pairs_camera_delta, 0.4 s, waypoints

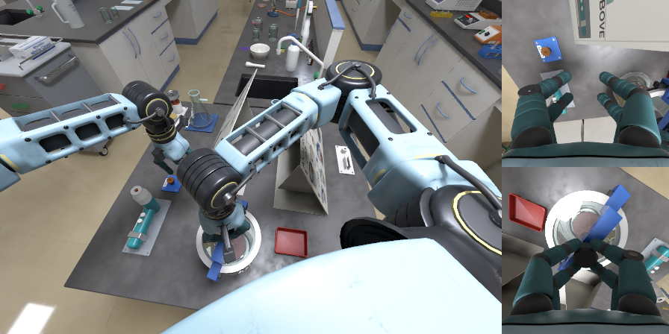R -56 144 441, 1 57 82, -96 23 -16, 11, tips 19 -13 129, 19 14 129, -19 13 129, -19 -13 130. L -200 4 546, 0 58 81, 95 25 -18, 38, tips 18 27 131, 19 -27 131, -19 -27 131, -19 27 131. Base. Camera 1543, 0 -58 -82

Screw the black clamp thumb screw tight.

R: position x=-1 y=+2 z=+4 rotation rx=+0.0 ry=+31.7 rz=+45.6 grip=-11 thumb thumb_x=-1 thumb_y=+22 thumb_z=-12 index index_x=+0 index_y=-34 index_z=-22 middle middle_x=+0 middle_y=-33 middle_z=-22 ring ring_x=+0 ring_y=+34 ring_z=-23 | L: position x=+0 y=+0 z=+0 index index_x=+0 index_y=+0 index_z=+0 middle middle_x=+0 middle_y=+0 middle_z=+0 ring ring_x=+0 ring_y=+1 ring_z=+0 | base forward=+0 left=+0 turn_left=+0.0
